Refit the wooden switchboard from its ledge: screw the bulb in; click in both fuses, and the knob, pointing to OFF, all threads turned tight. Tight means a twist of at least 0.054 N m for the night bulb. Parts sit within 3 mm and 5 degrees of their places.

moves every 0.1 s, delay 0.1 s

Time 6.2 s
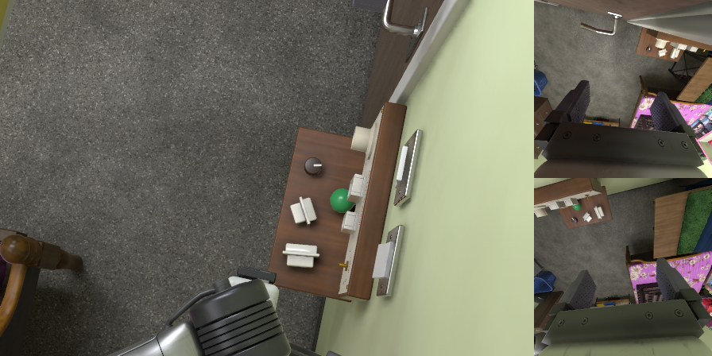C580 R493718248500600500480500402094e417686223 L532723358500600500480500402094e479692418

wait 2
R502502502501501499500
R505506507502502499500
R508509511504504498500
R511512516506506497500
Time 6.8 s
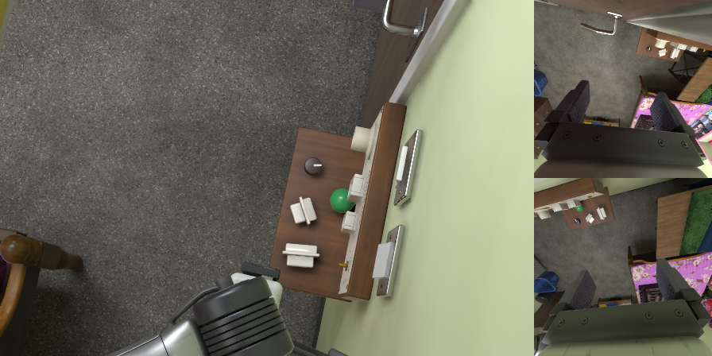C580 R495720251502600503477504403094e418687223 L532723358500600500480500402094e479692418

R514516520508508497500
R516518525510509497500
R517521529512511497500
R518523534515513498500
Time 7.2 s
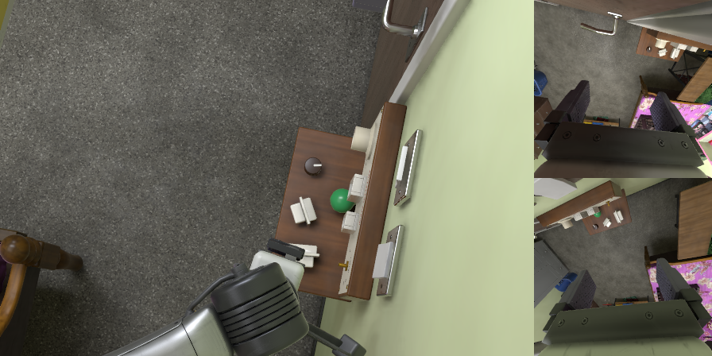C580 R502728261508598517464519409094e423691223 L532723358500600500480500402094e479692418

R519524539517515499500e516521500
R519524542519518500500e518524500
R519524545522520501500
R518523548525522504500
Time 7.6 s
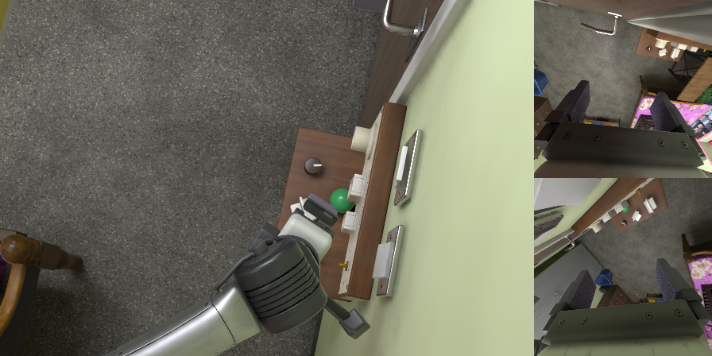C580 R511739279515590541442542430094e430701224 L532723358500600500480500402094e479692418

R517522550527523507500e517530501
R516520551530525510500e517534501
R515518550533526513500e516535502
R515515547534527517500e514536503
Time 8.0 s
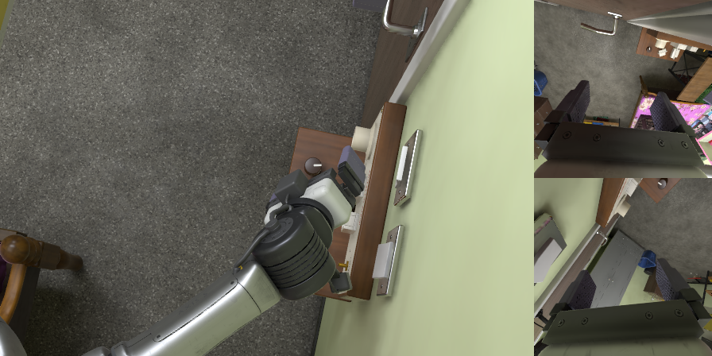C580 R518748301524568569417551479094e438714225 L532723358500600500480500402094e479692418

R514512543536527521500e514540504
R513510539538527524500e510542503
R513509533540528527500e509545504
R513509526541527529500e507545505
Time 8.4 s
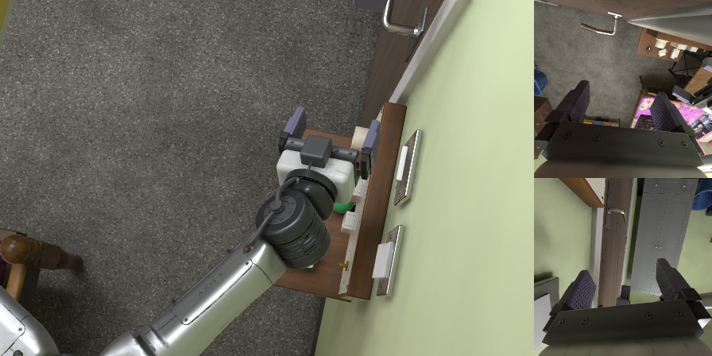C580 R524753318539535585408513537094e443732227 L532723358500600500480500402094e479692418

R513510520543526531500e504547506
R512514516544524533500
R509515512545523534500
R507520507545521534500e498548511
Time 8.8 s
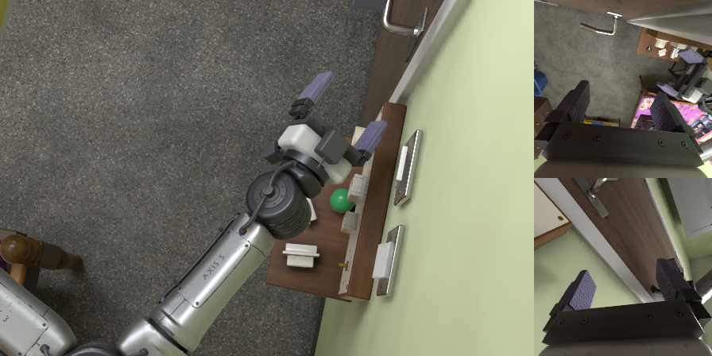C580 R529758326562504579438440551094e444752230 L532723358500600500480500402094e479692418

R504523503545520533500e494551512
R502527498546520533500e492549513
R499531494545520532500e489547514
R497533490544520530500e487544514
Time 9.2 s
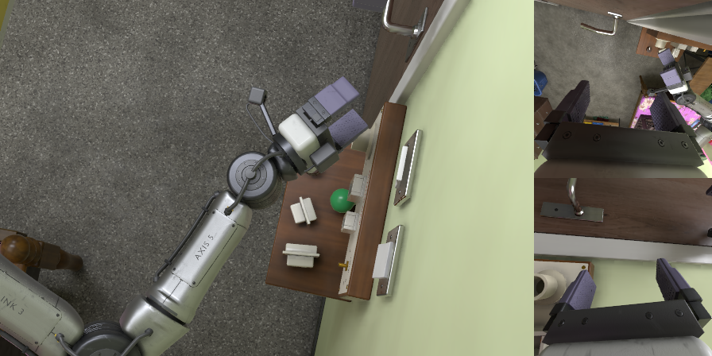C580 R530770325584494554491401503094e441773236 L532723358500600500480500402094e479692418

R494536487543520528500e485541514
R491539485541521526500e483539514
R487540484539522524500e482536514
R484540485537522522500e481534514
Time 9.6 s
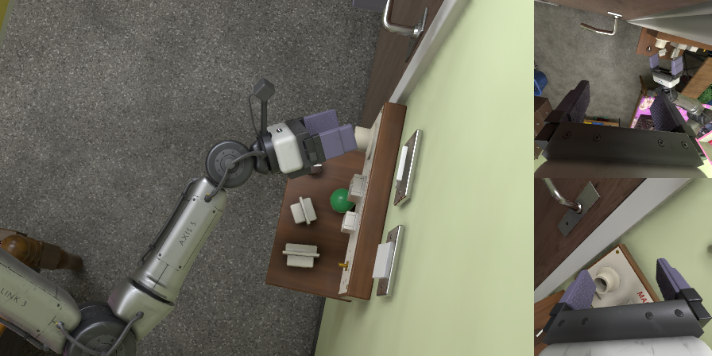C580 R526786319597506524520421442094e434790242 L532723358500600500480500402094e479692418

R482540485534521520500e480531514
R480538486530521518500e480527513
R478536487527521517500e481524512
R477534488524519515500e482521511
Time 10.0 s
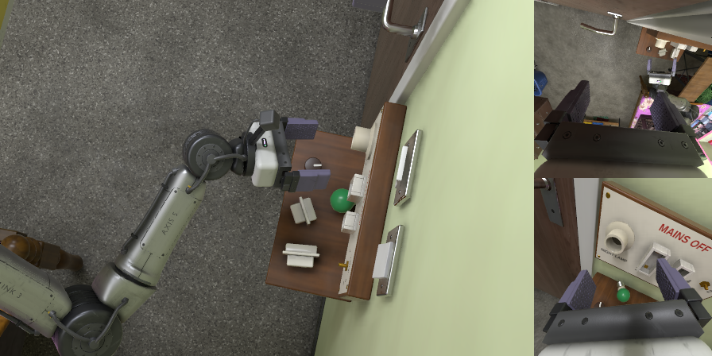C580 R517803313596528500511463408094e425802247 L532723358500600500480500402094e479692418

R478530490521518513500e483518509
R479526491517517511500e485515509
R481522492514515509500e487513508
R484518494512512507500e489511506
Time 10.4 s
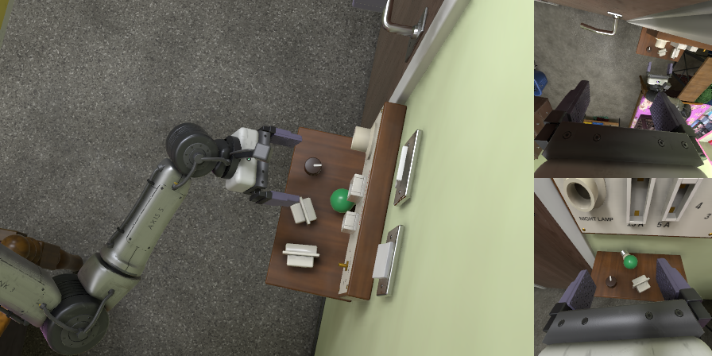C580 R508815309588546487491491401094e418809251 L532723358500600500480500402094e479692418

R487514496509510506500e491508505
R490510497506507504500
R494506498503504502500
R497503499501502501500
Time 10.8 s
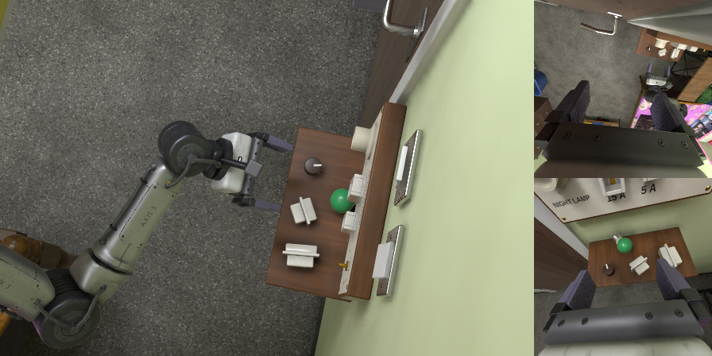C580 R503820307583553483480500402094e415812253 L532723358500600500480500402094e479692418

hold
hold
R508502499500500500473
R517504497
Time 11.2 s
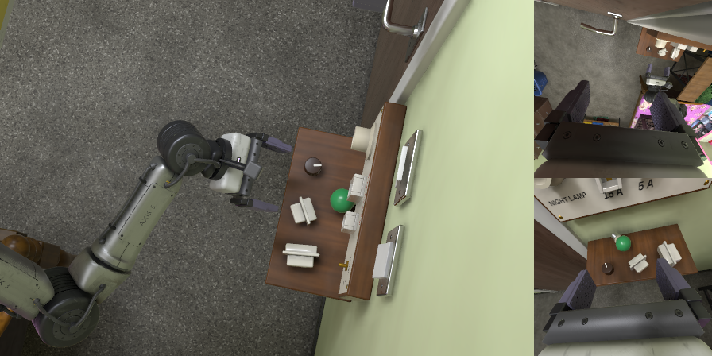C580 R504820307583553482479500402094e415812253 L532723358500600500480500402094e479692418

R532508494
R543513491e521490506
R544518491
R537520492
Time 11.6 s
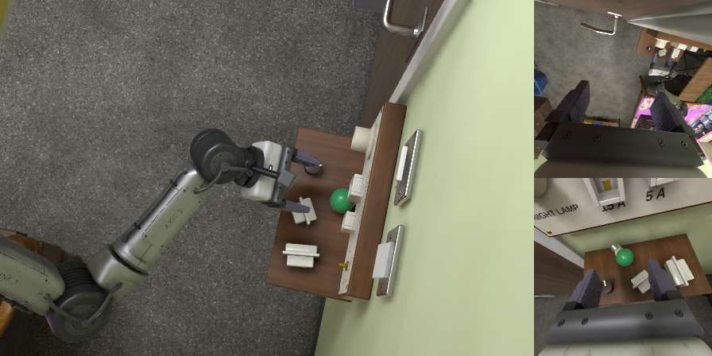C580 R520826304583553482479500402067e423809256 L532723358500600500480500402094e479692418

R523519495500499501500
R512515498
R505509499
hold
